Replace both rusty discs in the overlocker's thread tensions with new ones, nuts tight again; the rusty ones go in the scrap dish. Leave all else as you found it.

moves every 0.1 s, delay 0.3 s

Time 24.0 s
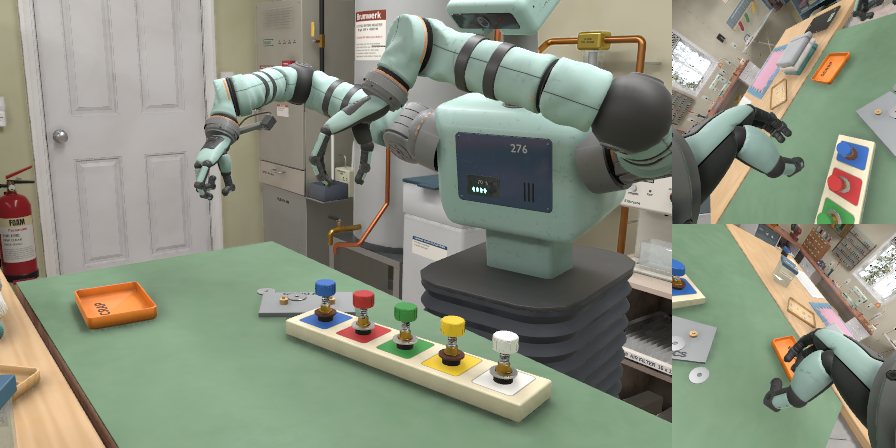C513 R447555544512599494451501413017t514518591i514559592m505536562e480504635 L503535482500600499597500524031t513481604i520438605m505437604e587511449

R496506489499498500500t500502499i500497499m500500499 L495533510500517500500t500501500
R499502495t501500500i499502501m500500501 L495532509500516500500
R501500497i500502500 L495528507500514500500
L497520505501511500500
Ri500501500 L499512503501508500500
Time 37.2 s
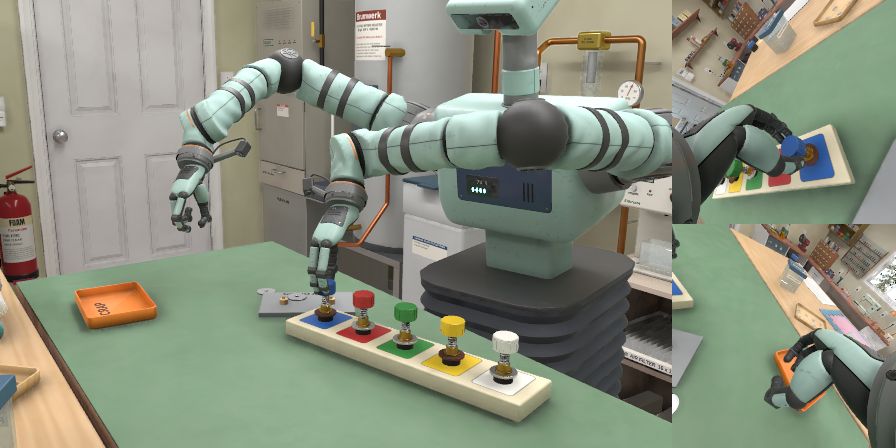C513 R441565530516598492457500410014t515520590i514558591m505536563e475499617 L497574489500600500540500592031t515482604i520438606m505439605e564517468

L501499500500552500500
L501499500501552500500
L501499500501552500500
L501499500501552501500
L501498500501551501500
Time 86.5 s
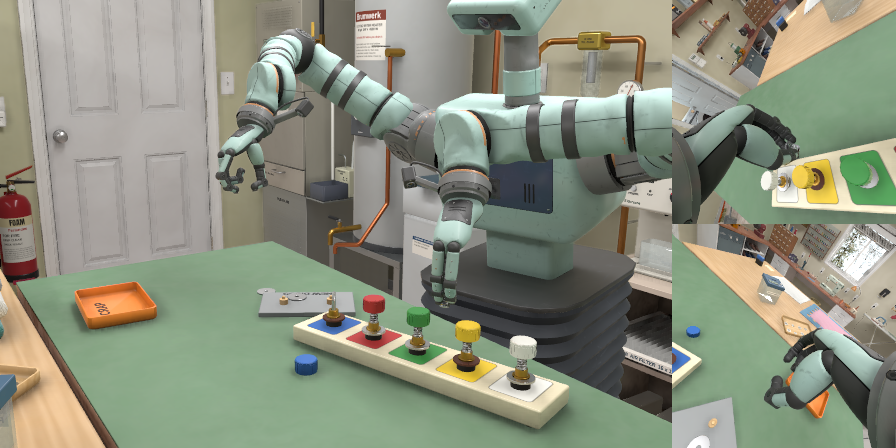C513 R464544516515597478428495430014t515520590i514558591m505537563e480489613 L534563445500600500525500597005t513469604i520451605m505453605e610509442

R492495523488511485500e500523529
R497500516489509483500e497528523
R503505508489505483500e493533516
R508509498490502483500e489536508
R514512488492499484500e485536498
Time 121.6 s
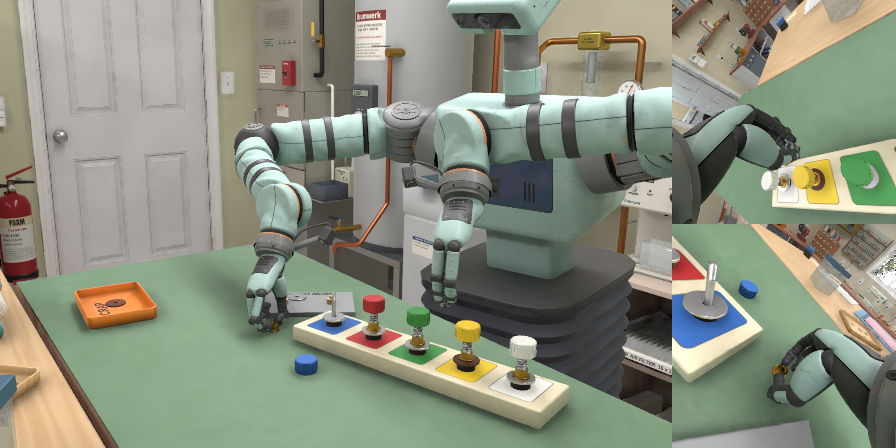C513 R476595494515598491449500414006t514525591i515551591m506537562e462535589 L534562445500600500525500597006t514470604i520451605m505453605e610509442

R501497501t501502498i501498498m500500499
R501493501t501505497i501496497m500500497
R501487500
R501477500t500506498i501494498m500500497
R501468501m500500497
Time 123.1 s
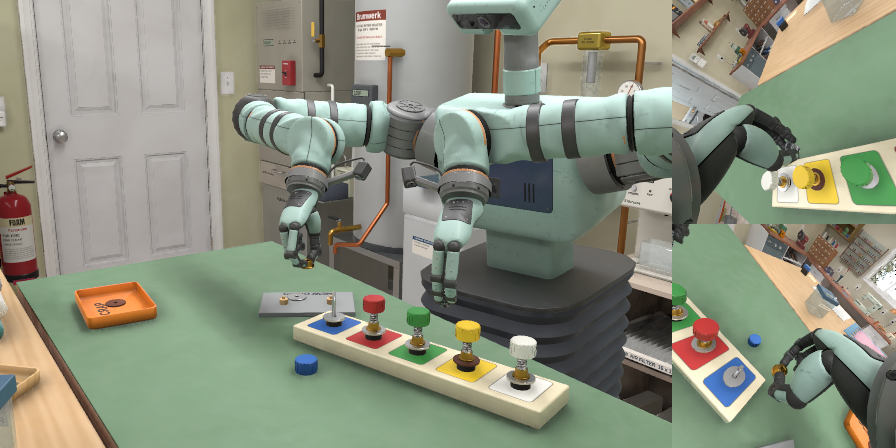C513 R492567487515598491449500414003t514527590i516549592m506537554e463520580 L534563445500600500525500597006t513470604i520451605m505453605e610509442

R504504499
R502501501
hold
hold
hold
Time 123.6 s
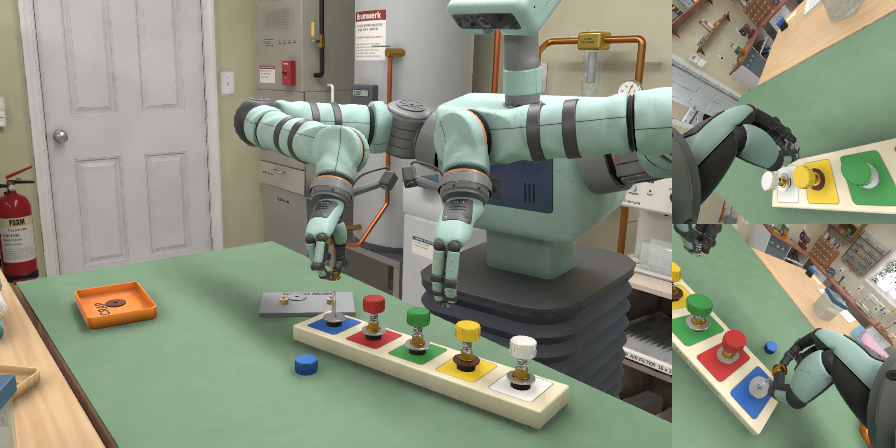C513 R499570484515598491449500414004t515527590i516549592m506538553e465521571 L534562445500600500525500597006t513470604i520451605m505453605e610509442

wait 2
R501504501
R501509501
R501509501
R501508501
R500507501
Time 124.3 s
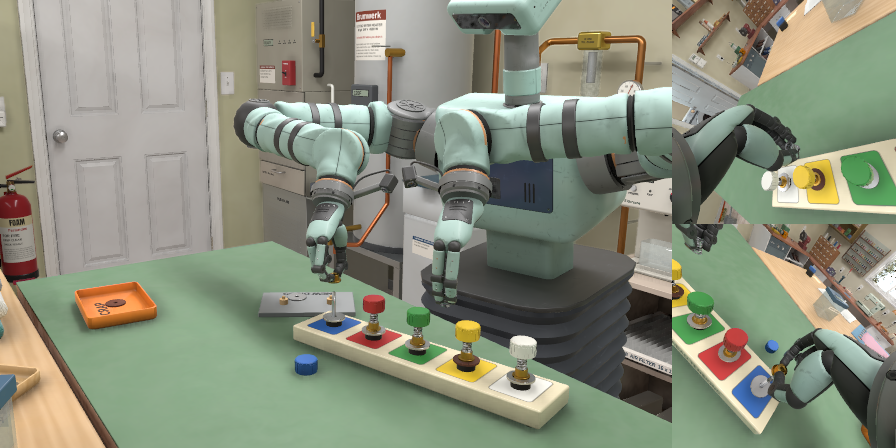C513 R500572484515598491449500414004t515527590i516549592m506538552e465522571 L534562445500600500525500597006t513470604i520451605m505453605e610509442

R500506501
R501508501
R501511501
R501513501
R501513501
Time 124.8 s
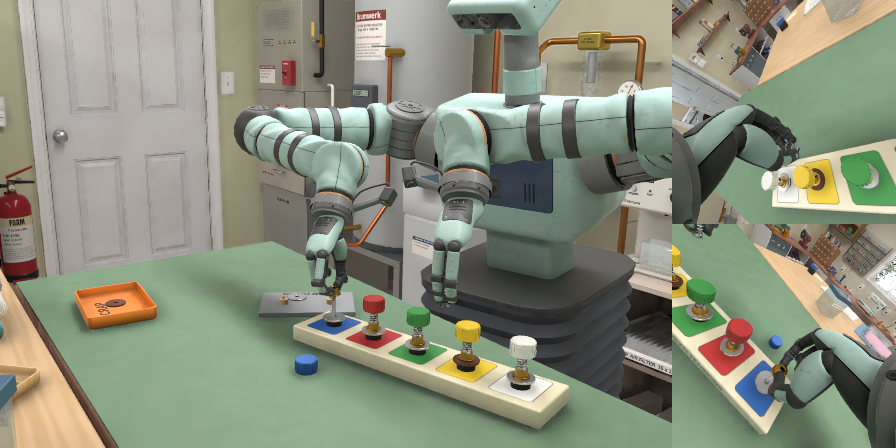C513 R500577484515598491449500414004t515527590i516549592m506538552e465525571 L534562445500600500525500597006t513470604i520451605m505453605e610509442

R501510500
R501507500t501504498i501495497
R501503501t500502499i500498499
Rt500499500i500501500
Rt500499500i500502500
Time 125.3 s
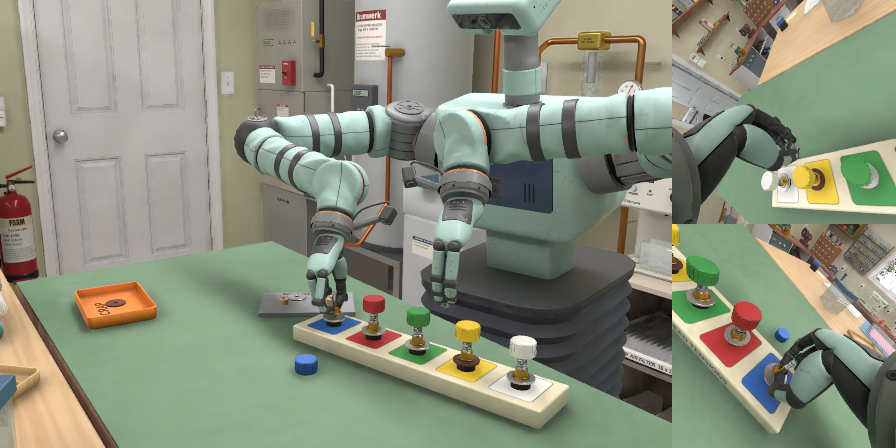C513 R500584484515598491449500414004t515527590i516549592m506538552e465530570 L534562445500600500525500597006t513470604i520451605m505453605e610509442

R500499500t500498500i500502500
Rt500497500i500503500
Rt499494501i499507500m500500502
Rt499494500i498507500m500499505
R501497501t499497500m500498506
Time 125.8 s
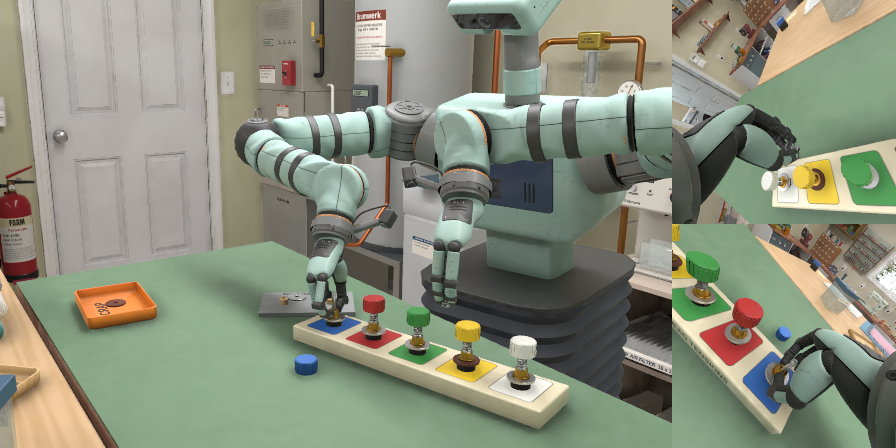C513 R500585484515598491449500414007t515525590i516551592m506538552e465531570 L534562445500600500525500597006t513470604i520451605m505453605e610509442

R501492501t500500499m500499506
R501486501m500500505
R501478501t500501500
R501472501
R501471501m500500501
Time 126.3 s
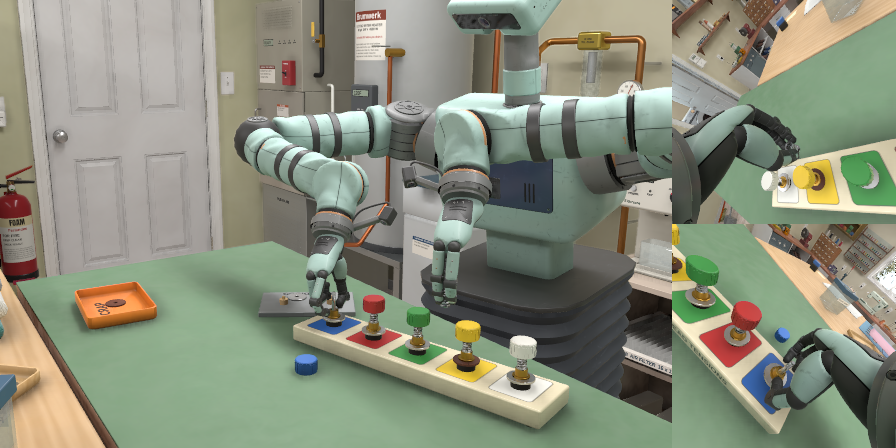C513 R500583484515598491449500414015t514519590i514558592m506536559e465530570 L534562445500600500525500597006t513470604i520451605m505453605e610509442

R500472502
R496474504
R489479509
R478487517500499500500
R469494523499498500500
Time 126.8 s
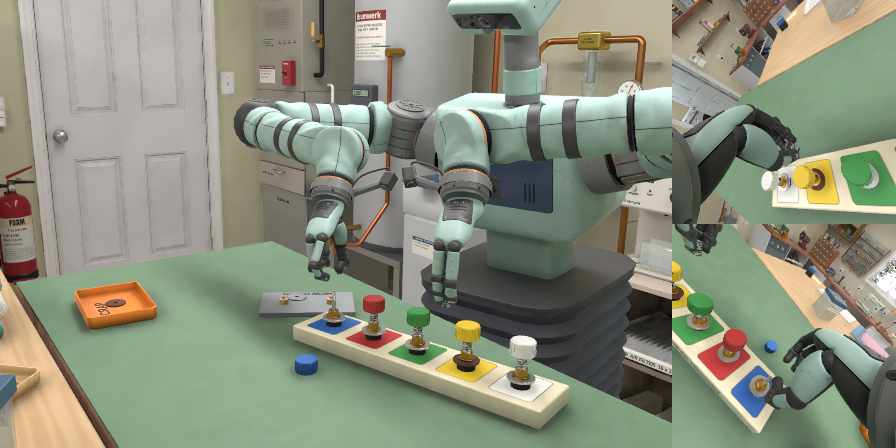C513 R499569484515598491449500414014t514520590i514558592m506536562e465522571 L534562445500600500525500597006t513470604i520451605m505453605e610509442

R462498528500498500500
R459498531500498500500
R459499531500498500500
R459499530500498500500
R459499530500498500500
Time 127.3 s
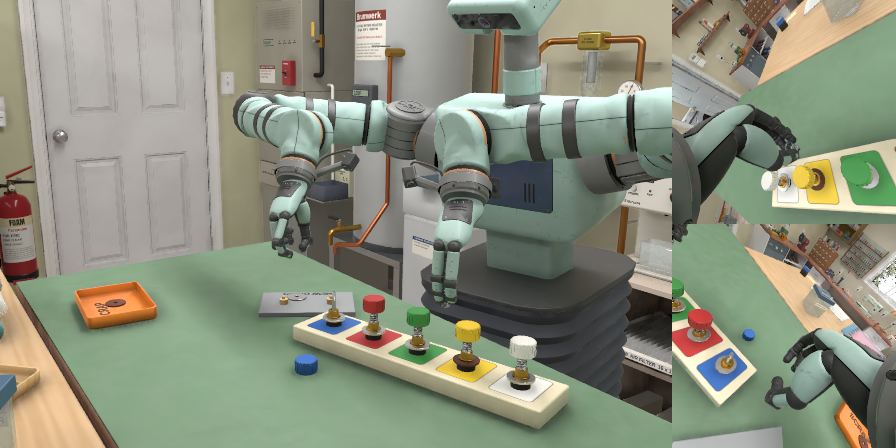C513 R483565495516598491451500413014t514520590i514558592m506536562e462519587 L534562445500600500525500597006t513470604i520451605m505453605e610509442

R458498530500498500500
R459498531501498501500
R460498530501498501500
R465499526500498500500
R472499521
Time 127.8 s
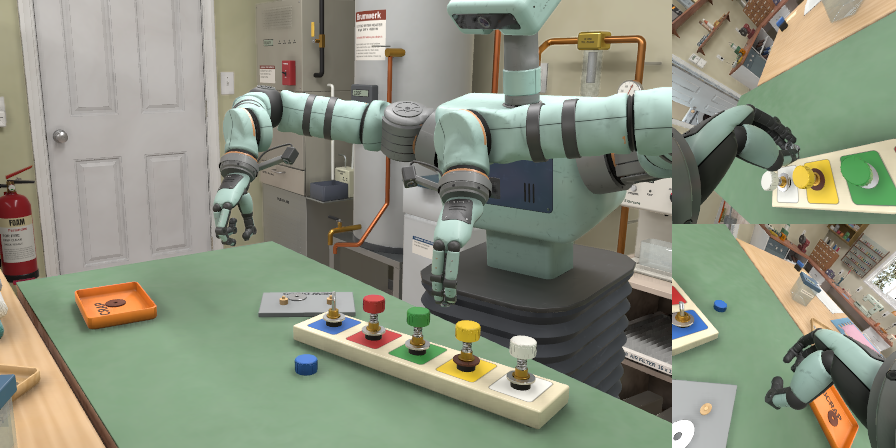C513 R460565512516598491454500411014t514520590i514558592m506536562e464517609 L534562445500600500525500597006t513470604i520451605m505453605e610509442

R481499514500499501500
R490498508
R496498504
R499498502
Re499499496
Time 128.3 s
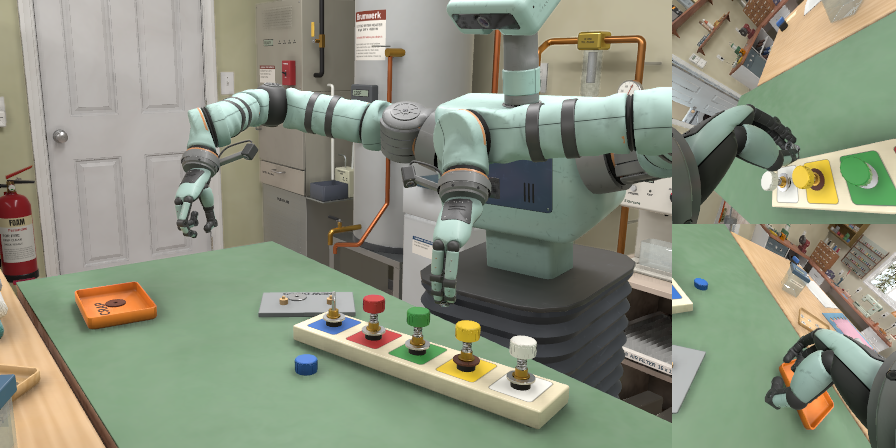C513 R444565523516598492457499410014t514520590i514558592m506536562e467516619 L534562445500600500525500597006t513470604i520451605m505453605e610509442

hold
hold
L501499501
L498499505
L493499510
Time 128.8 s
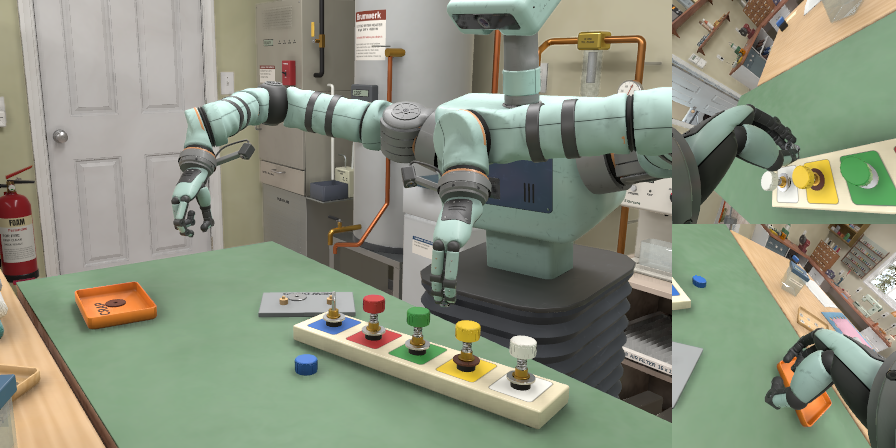C513 R443565524516598492457500410014t514520590i514558592m506536562e467516619 L534562445500600500525500597006t513470604i520451605m505453605e610509442

L486499517
L480500524
L475501531
L471500536
L470500538t500493498i498505497m500502499
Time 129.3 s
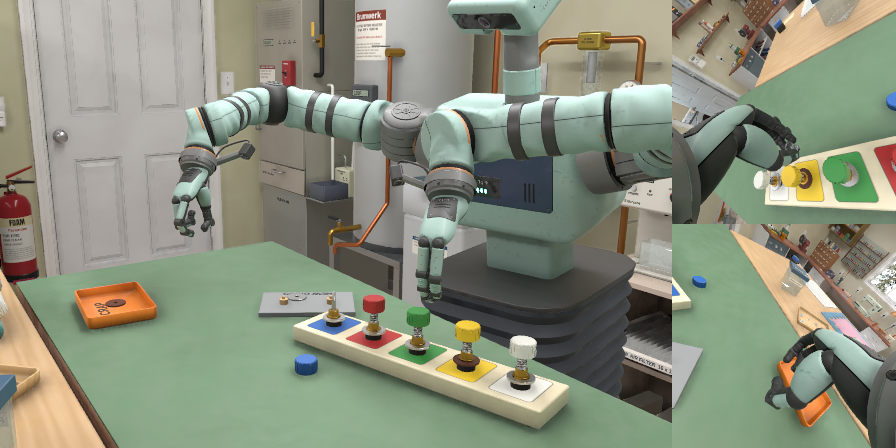C513 R443565524516598492457500410014t514520590i514558592m506536562e467515619 L529563451500600500525500597006t513470604i520451605m505453605e605508443

L470500538i498506498m500503499
L470501537t501492498e461504525
L471501536
L475502531500501501500i499506498
L480502525
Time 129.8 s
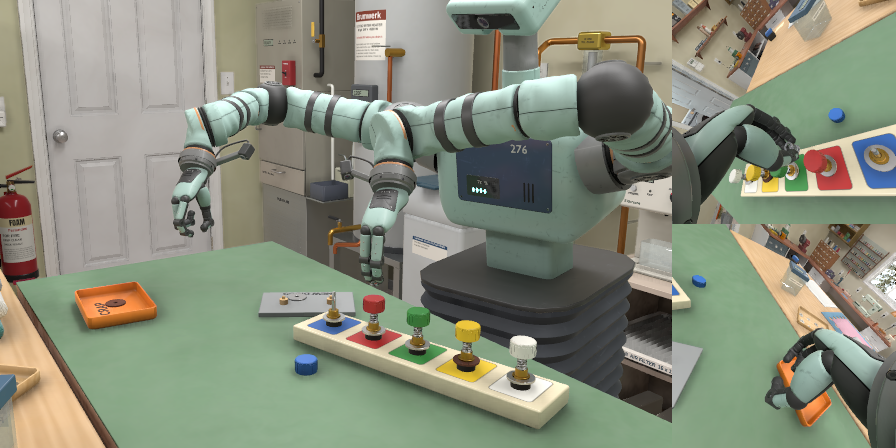C513 R443565524516598492457500410014t514520590i514558592m506536562e467515619 L512564471500600500524500597005t512470604i520452605m505453605e583505454

L488503516
L495503508
L499502503
hold
L501499500
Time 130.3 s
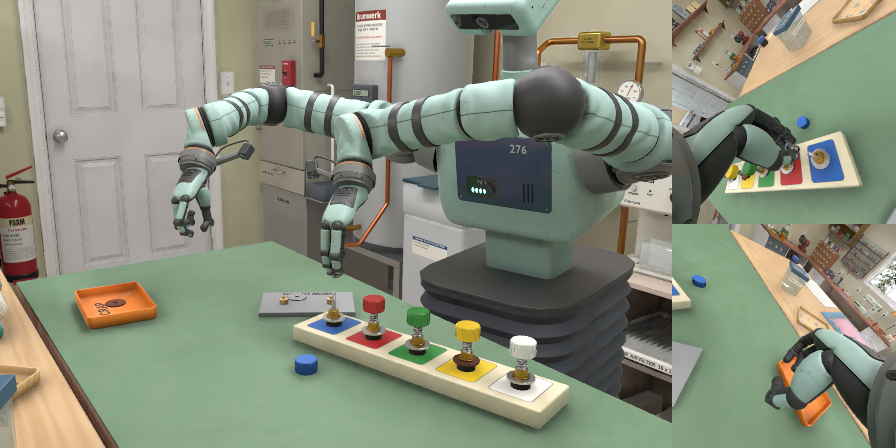C513 R443565524516598492457500410014t514520590i514558592m506536562e467516619 L501566484500600500525500597005t513470604i520452605m505453605e568507466

hold
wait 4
L502499500
L502504500
L502509500
L502509500
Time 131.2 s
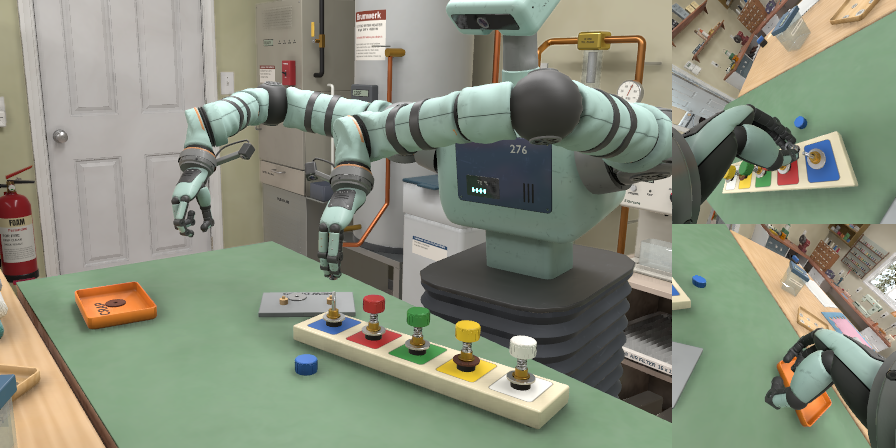C513 R443565524516598492457500410014t514520590i514558592m506536562e467516619 L500567485500600500525500597005t513470604i520452605m505453605e567508467

L501508500
L501506500
L502506500
L502509501
L502512501
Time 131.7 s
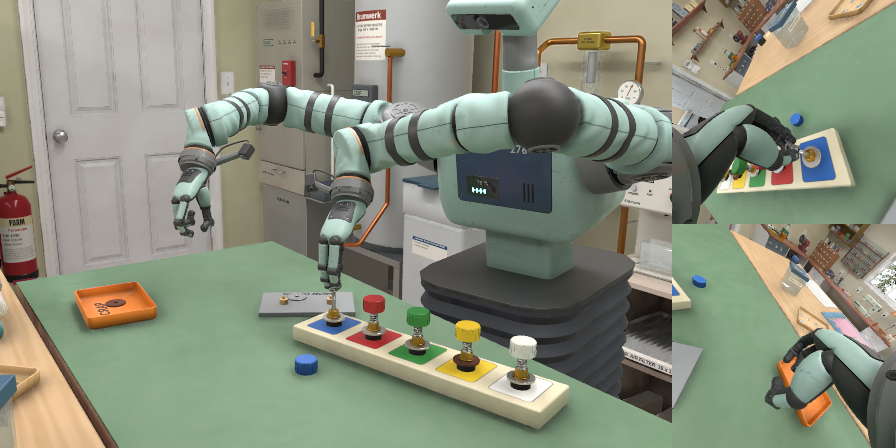C513 R443565524516598492457500410014t514520590i514558592m506536562e467516619 L500572484500600500525500597005t513470604i520452605m505453605e567510466

L501510500500500500500
L501507500t501494498i499504498e498511500
L502504500t500498500i500501500m500501500
Lt500501500i500499500m500499500
Lt500501500i500499500m500498500
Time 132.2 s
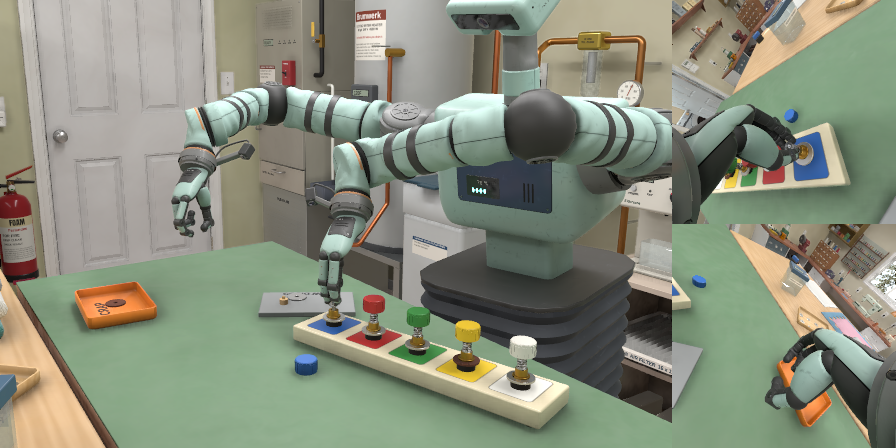C513 R443565524516598492457500410014t514520590i514558592m506536562e467516619 L500577484500600500525500597005t513470604i520452605m505453605e566514466

Lt500502500i500498500m500498500
Lt500502500i500497500m500497500
Lt500505500i500494500m500493500
Li500495500
L501497500i500497500
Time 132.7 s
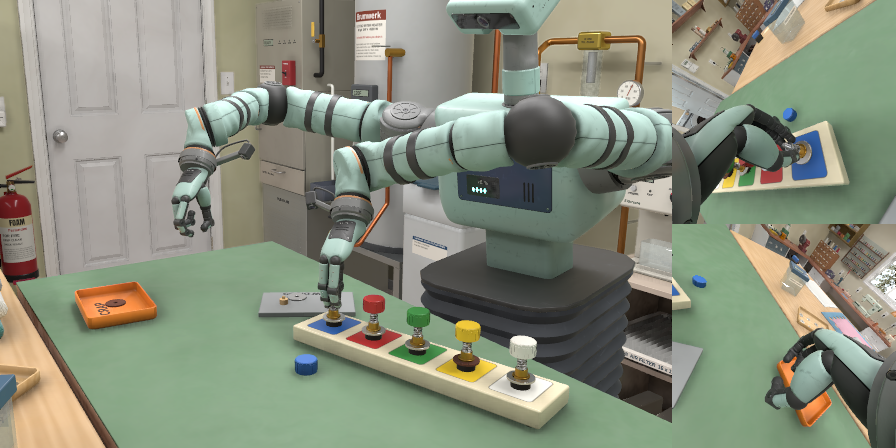C513 R443565524516598492457500410014t514520590i514558592m506536562e467515619 L500578485500600500525500597009t512472604i520449605m505451606e566515466

L501492500
L502485501
L502477500
L501473498t500503500i500497500m500497500
L499475492t500509500i500491500m500491500
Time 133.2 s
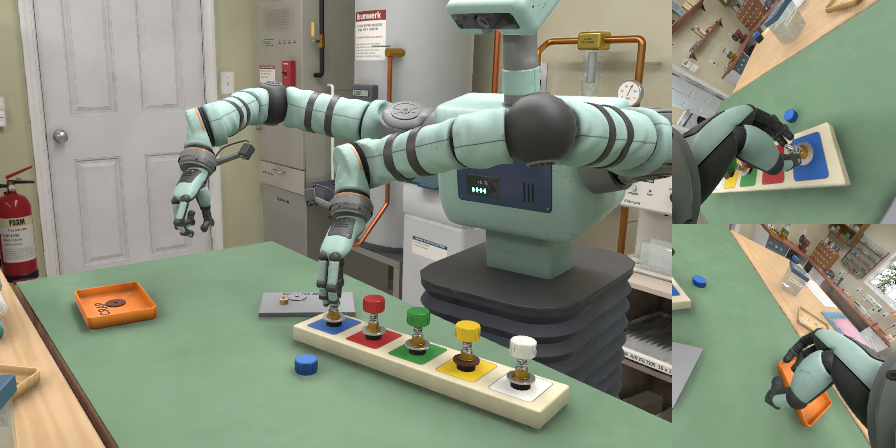C513 R443565524516598492457500410014t514520590i514558592m506536562e467515619 L500576485500600500525500597019t512477604i520445605m506445605e566515466

L495481483t500510500i500490500m500490500
L490489469i500493500
L487497458
L487507455
L488517460
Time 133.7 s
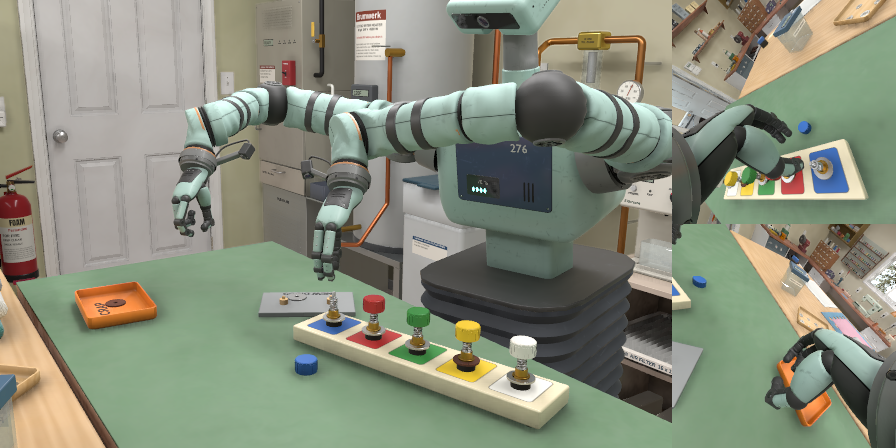C513 R443565524516598492457500410014t514520590i514558592m506536562e467515619 L498565479500600500525500597036t512485604i520436605m506436606e568508465

L492527474
L497531488
L500524496
L502515500
L503507501
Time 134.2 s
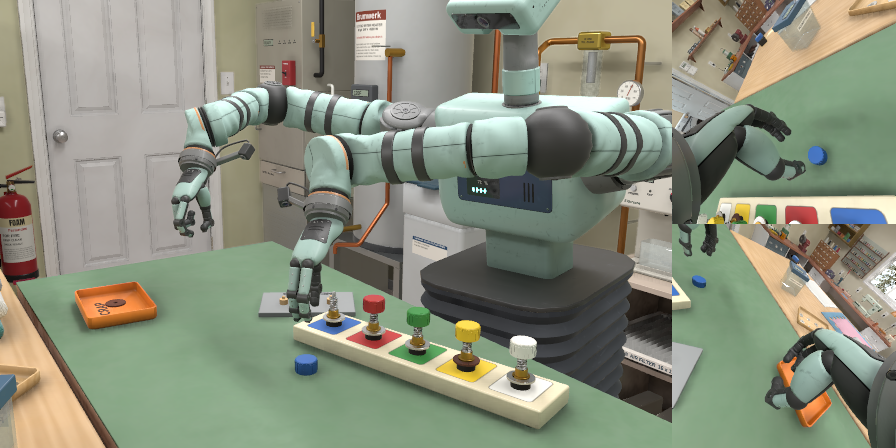C513 R443565524516598492457500410014t514520590i514558592m506536562e467515619 L491574460500600501525499597040t512487604i520435605m506434606e570518462

L502502500
hold
hold
hold
hold
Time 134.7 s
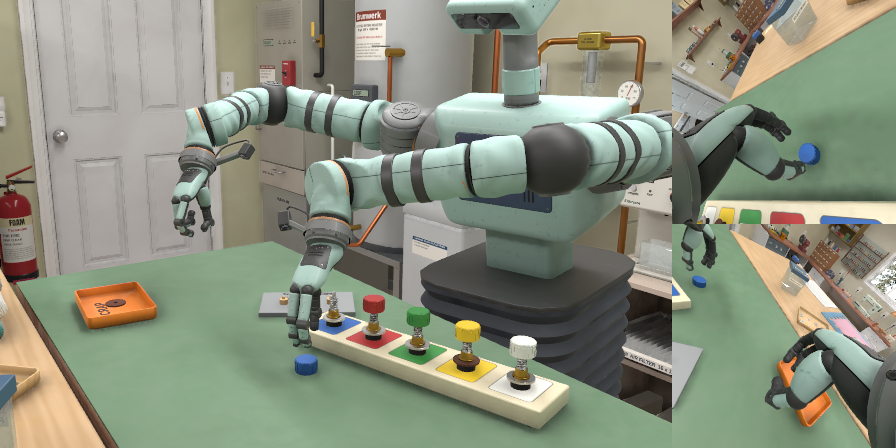C513 R443565524516598492457500410014t514520590i514558592m506536562e467515619 L491581459500600500525500597040t512487604i520435605m506434606e569524461

hold
L500504501
L499511501
L500516501
L501518501t501496500i500503500m500503500
L502515500t501494500i500505500m500506500
L502510500i500505500
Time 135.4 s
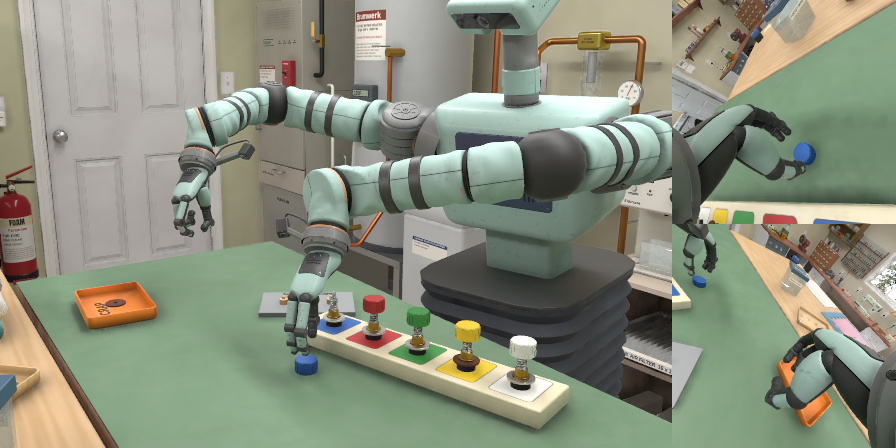C513 R443565524516598492457500410014t514520590i514558592m506536562e467515619 L491584459500600500525500597040t512487604i520435605m506434606e569525462

L502505500t500496500i500505500m500506500
Lt500496500i500505500m500506500
Li500505500m500506500
Lt500496500i500505500m500503500
Lt500501500m500500499
